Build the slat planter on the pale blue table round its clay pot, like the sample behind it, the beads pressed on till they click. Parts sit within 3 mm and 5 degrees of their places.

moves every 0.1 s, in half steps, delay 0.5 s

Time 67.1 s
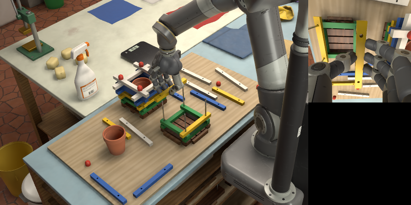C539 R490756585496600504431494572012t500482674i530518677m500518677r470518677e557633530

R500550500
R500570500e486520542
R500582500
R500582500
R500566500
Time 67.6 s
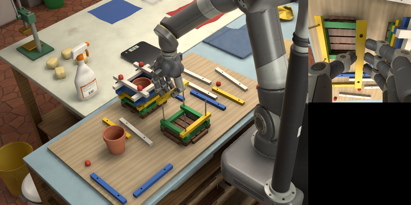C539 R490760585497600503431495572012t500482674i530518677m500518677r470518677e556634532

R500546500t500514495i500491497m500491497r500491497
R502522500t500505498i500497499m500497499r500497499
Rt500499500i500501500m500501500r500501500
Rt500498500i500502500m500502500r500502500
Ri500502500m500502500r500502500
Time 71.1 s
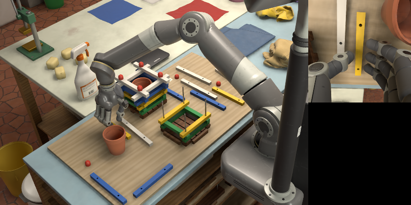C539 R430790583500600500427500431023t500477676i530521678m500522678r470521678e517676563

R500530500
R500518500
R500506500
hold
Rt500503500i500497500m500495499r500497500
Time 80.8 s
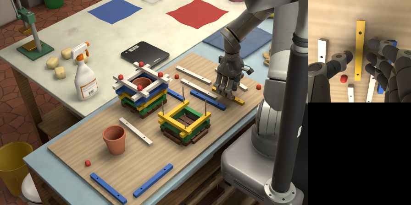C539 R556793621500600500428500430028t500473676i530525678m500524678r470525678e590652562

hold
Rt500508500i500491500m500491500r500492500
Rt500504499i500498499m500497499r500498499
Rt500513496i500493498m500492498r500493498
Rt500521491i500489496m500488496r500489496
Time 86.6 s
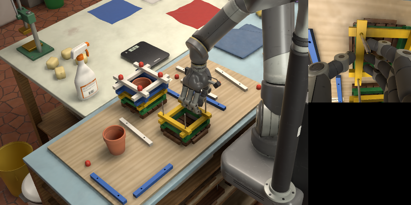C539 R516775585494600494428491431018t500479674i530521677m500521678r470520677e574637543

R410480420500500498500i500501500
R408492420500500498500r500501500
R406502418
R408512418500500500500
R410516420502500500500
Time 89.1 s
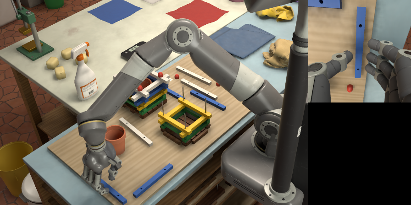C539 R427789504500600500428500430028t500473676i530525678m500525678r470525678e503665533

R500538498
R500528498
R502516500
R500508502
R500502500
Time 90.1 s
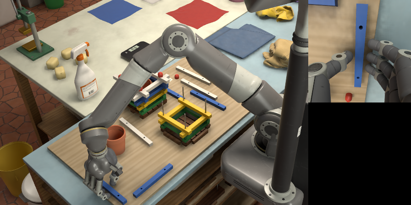C539 R427798504500600500428500430028t500473676i530525678m500525678r470525678e500669534

Rt500524489i500488495m500489496r500488495
Rt500521491i500487495m500488496
hold
hold
R500482500
R502462502m500488496
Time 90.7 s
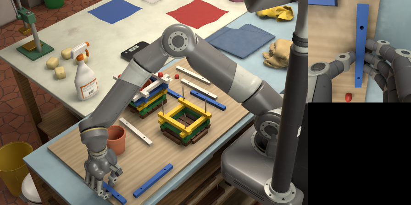C539 R427798504500600500428500430013t500482674i530518677m500518677r470518677e500669534

R512434514
R522416530500502498500
R538416552498510500500
R552430570498522500500
R560440580498536500500
R564448584500548500500e580450510
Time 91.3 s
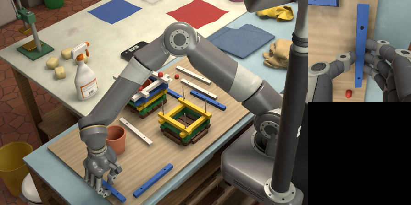C539 R427794504500600500428500430012t500483674i530518677m500518677r470518677e502666534

R566454586500554500500
R566458588498556500500
R568462590498556500500
R568466590500554500500
R568470590500554500500
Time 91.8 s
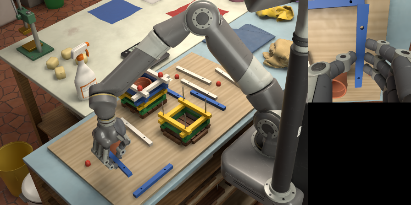C539 R438773519499600499418498443012t500483674i530518677m500518677r470518677e521651537

R568472590500554502500
R568474590500554502500
R568478590502554500500
R568482590502552500500
R568484592502552500500
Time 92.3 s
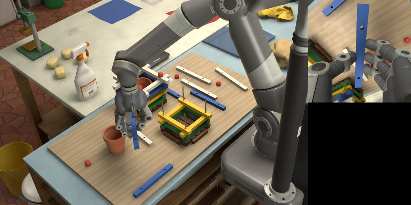C539 R459761547496600500400496498012t500483674i530518677m500518677r470518677e545638534

R568490590502552500500
R562496582502548502500
R544506558502530500500
R526512534500510500500
R510510514500502500500
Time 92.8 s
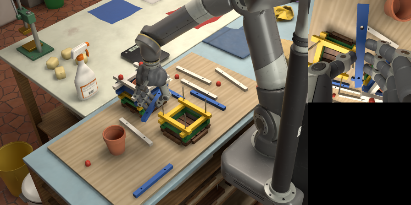C539 R478754572495600503413494549012t500483674i530518677m500518677r470518677e555633529

Rt500519492i500487495
hold
hold
R506500496
R514502492
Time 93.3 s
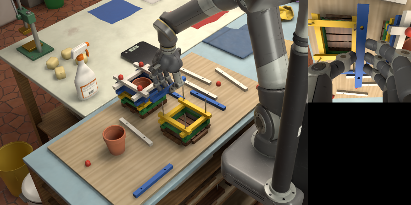C539 R490755589495600504431493572012t500483674i530518677m500518677r470518677e557634532

R516504492
R512506494
R506508496
R500508498
R500512500
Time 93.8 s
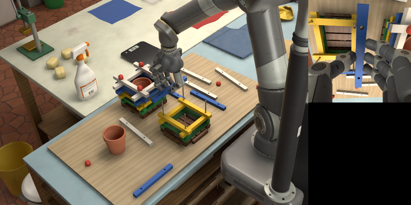C539 R491755589495600505431493572012t500482674i530518677m500518677r470518677e558633531

R500516500e502504516
R500532500e498508524
R500548500
R500560500
R500562500
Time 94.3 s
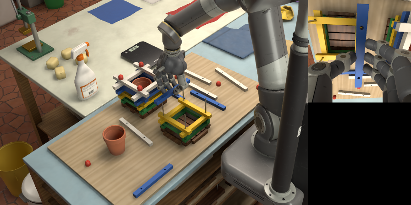C539 R493757587495600505431493572012t500482674i530518677m500518677r470518677e558633531

R500548500
R500530498t500514495i500490497m500491497r500491497
R502514498t500505498i500497499m500497499r500497499
Rt500499500i500501500m500501500r500501500
R500500500t500498500i500502500m500502500r500502500
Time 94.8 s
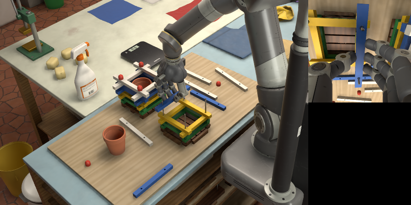C539 R493770587495600504431494572012t500482674i530518677m500518677r470518677e555637539

Rt500498500i500503500m500503500r500503500
hold
Rm500501500r500501500
Rt500498500
Rt500497500i500501500m500501500r500501500
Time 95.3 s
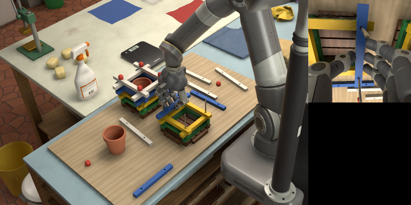C539 R493776587495600505431493572015t500481675i530519678m500519677r470519677e554639542

hold
Rt500497501
Rm500501501r500501501
hold
R500496500i500501500
R500482500
R498462500t500498500i500502500m500502500r500502500
R488434496
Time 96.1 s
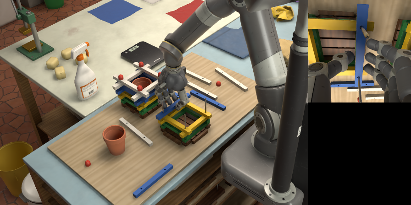C539 R493776587495600505431493572024t500475676i530522678m500523678r470523678e554638542

R472416486498500498500
R444428466
R420452446498500498500
R414484428498500498500
R422510416498500498500
R436528408498500498500
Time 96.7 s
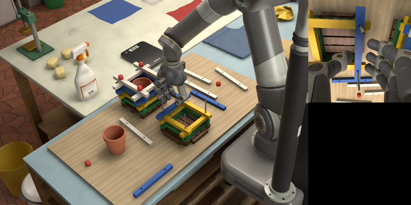C539 R492767587495600505431493572027t500474676i530524678m500524678r470524678e556636536

R448538404e466512504
R462546400498500500500
R476548398498500500500
R486550394498500498500
R496552394
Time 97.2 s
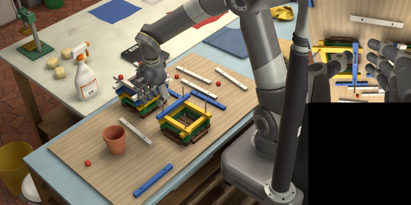C539 R471758568497600503431496572028t500473676i530524678m500525678r470525678e547636531

R504556398496500500500
R512556400
R520554404498500500500
R524552412
R520542438
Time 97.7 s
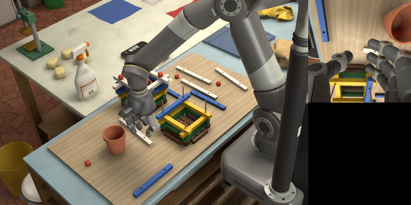C539 R463771539499600502431498572028t500473676i530524678m500525678r470525678e538638529

R512528466
R506514484
hold
hold
hold
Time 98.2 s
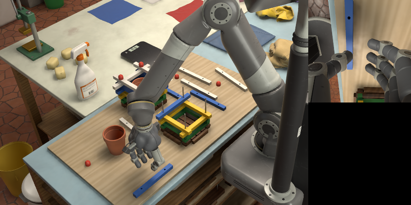C539 R468787513500600501431500572028t500473676i530524678m500525678r470525678e529641523

R500518502
R500534500
R500536500
R500528500
R500516500500500500500
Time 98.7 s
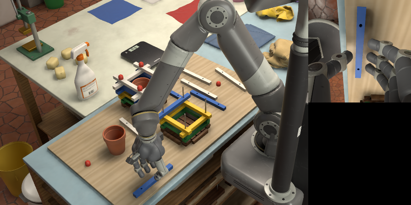C539 R469789510500600500431500572028t500473676i530524678m500525678r470525678e527641523

R500508500
hold
hold
Rt500509500i500492500m500491500r500491500
Rt500504499i500498500m500497499r500497499
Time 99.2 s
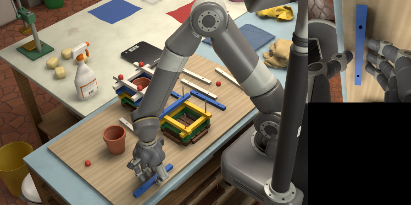C539 R469797510500600500431500572028t500473676i530524678m500525678r470525678e521645524

Rt500514495i500494498m500492497r500492497
Rt500522491i500489496m500488496r500488496
Rt500523490i500488496m500488496r500488496
Rt500520491i500488496m500488496
Rr500489496
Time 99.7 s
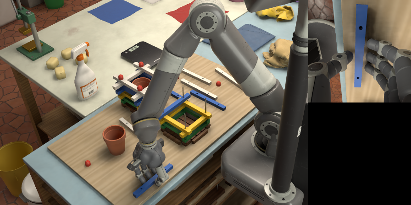C539 R469798510500600500431500572020t500477676i530520678m500520678r470520678e521645524

Rt500519492
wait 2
R500482500
R500460502
R496432518
R492414538502500502500
R490414564
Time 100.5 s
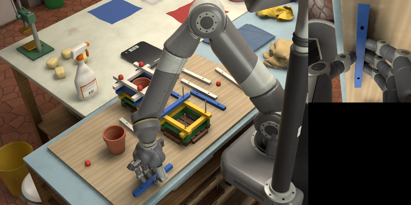C539 R469798510500600500431500572012t500482674i530518677m500518677r470518677e521645524

R494422584502498502500
R504434598
R518442602502500502500
R536448600
R550454596504500502500
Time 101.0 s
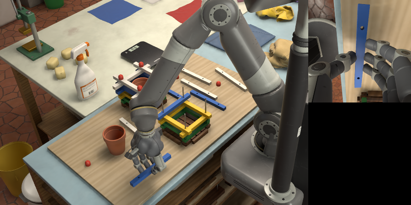C539 R468781516499600501431498572012t500482674i530518677m500518677r470518677e535637523

R564460590
R578466580504500500500
R590472570504500502500
R598476560
R604482548502500500500
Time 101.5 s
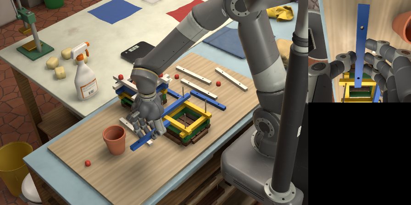C539 R473764543496600503430496572012t500482674i530518677m500518677r470518677e551632521

R598488538
R576496524
R548502510
R522504504
hold
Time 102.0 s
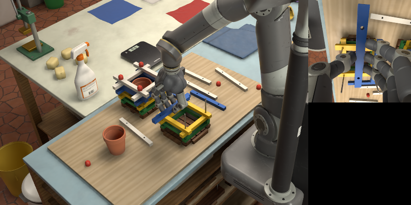C539 R497756563494600505430492571012t500482674i530518677m500518677r470518677e564628509

hold
hold
R504500494
R510502490
R512502488
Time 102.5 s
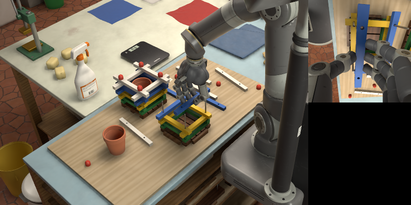C539 R511755568494600506430492571012t500482674i530518677m500518677r470518677e567627504

R510504490498500500500
R504508496
R502510500
R500512500
R500516500
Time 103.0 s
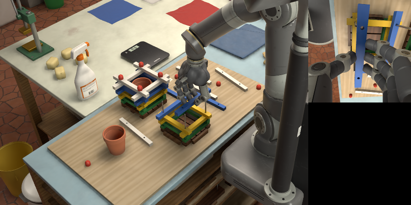C539 R513756567494600506430492571012t500482674i530518677m500518677r470518677e568627502

R500532500
R500548500
R500560500
R500562500
R500548500
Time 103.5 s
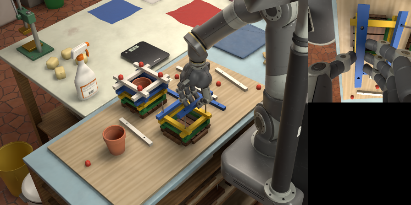C539 R514758566494600505430492571012t500482674i530518677m500518677r470518677e567627504

R500530498t500514494i500492497m500491497r500491497
R500514498t500505498i500497499m500497499r500497499
Rt500499500i500501500m500501500r500501500
Rt500498500i500502500m500502500r500502500
Ri500502500m500502500r500502500
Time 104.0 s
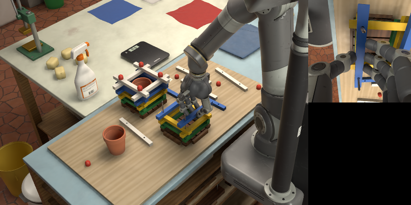C539 R514773566495600505430493571012t500482674i530518677m500518677r470518677e562629517

Rt500499500
hold
hold
R500482500
R498460500500502500500t500495500i500504500m500504500r500504500
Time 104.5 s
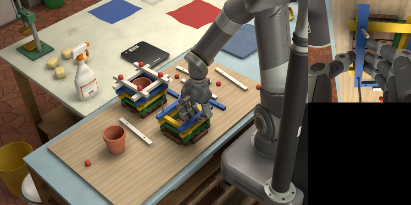C539 R514776566494600505430492571017t500480675i530520677m500520677r470520677e562630519

R488428498500518498500t500485501i500513501m500513501r500513501
R472408496498536498500t500477501i500521501m500521501r500521501
R442414492498546498500t500472501i500526501m500526501r500526501
R412434490496550498500t500471500i500527500m500528500r500528500
R390462488496550498500t500476500i500522500m500522500r500523500
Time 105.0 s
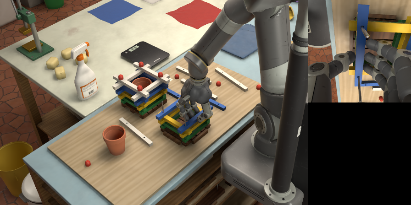C539 R514773566494600505431492572018t500479675i530521677m500521677r470520677e563629515

R380484484496550498500e460514572
R380502482496550500500
R382514486498550502500
R380522484498550502500
R382530484498550502500
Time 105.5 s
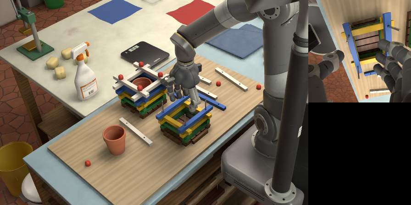C539 R498752564498600505462494592083t500447676i530553679m500553679r470553679e562628510

R386536484498550502500
R388540486498550502500
R394546486498548504500
R404548486498544504500
R432542490500528502500
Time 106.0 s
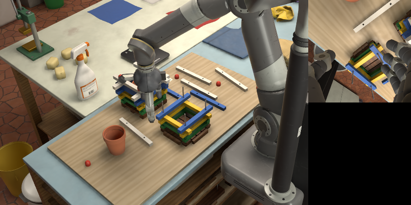C539 R465755559501600503510497599103t500436676i530562678m500562679r470562679e543637531

R462532496500512502500
R486516500500504504500
hold
hold
R500498500
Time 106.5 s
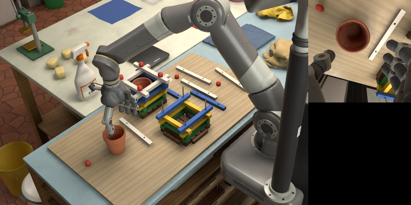C539 R438766554501600500550500587103t500436676i530562678m500562679r470562679e523650537

R500500500
R500506500
R500514500
R500526500
R502536500
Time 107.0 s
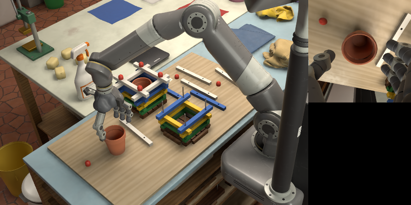C539 R433770554500600500555500584103t500436676i530562678m500562679r470562679e518653537

R502536500
R500530502
R500518500
hold
R500500500
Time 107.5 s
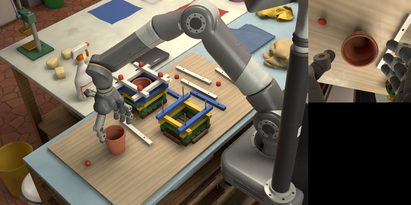C539 R433774554500600500555500584103t500436676i530562678m500562679r470562679e516655538

hold
Rt500510500i500493500m500493500r500493500
Rt500514500i500489500m500489500r500489500
Rt500512500i500489500m500489500r500489500
Rt500496500i500489500m500489500r500489500
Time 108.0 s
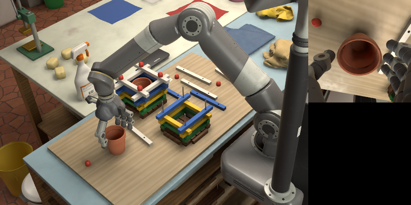C539 R433780554500600500555500584103t500436676i530562678m500562679r470562679e515657539

Rt500496500i500500499m500499500r500500499
Rt500506500i500498500m500496500r500499500
Rt500516499i500496499m500493499r500496499
Rt500518499i500493500m500491499r500493500
Rt500519498i500489499m500484498r500489499
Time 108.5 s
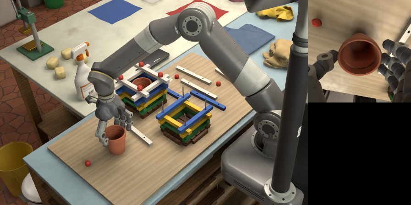C539 R433780554500600500555500584087t500445676i530553678m500554679r470553678e515657539

Rt500519498i500490499m500479498r500489499
Rt500520497i500491499m500478498
hold
hold
R500484500i500493499m500480498e508494502
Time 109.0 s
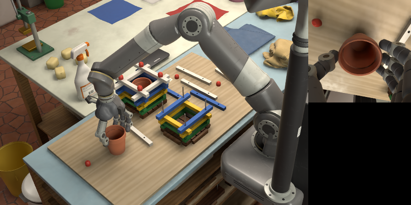C539 R433780554500600500555500584085t500447676i530546678m500554678r470547678e515657539

R500462500e514486498
R502430502e524472488
R508404502502502500500e534464480
R528396508500506500500
R550402514500508500500
R570414524500508500500
R584426526498508498500
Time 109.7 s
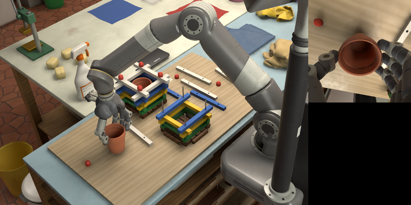C539 R433774554500600500555500584084t500446676i530543678m500553678r470545678e518654538

R592438530498508498500
R598448532500508498500
R604456532500508498500
R606464532500508498500
R608474534500508498500
